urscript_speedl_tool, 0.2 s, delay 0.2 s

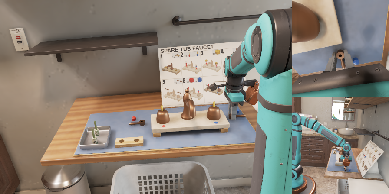R 327 579 944, 0 100 0, 1 0 100, 23. Camera 1364, -4 44 90, 100 9 0

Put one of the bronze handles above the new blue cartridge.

speedl(in_tool([0.009, -0.006, -0.101, 0.00, 0.00, 0.00]), a=5)
rq_move(254)
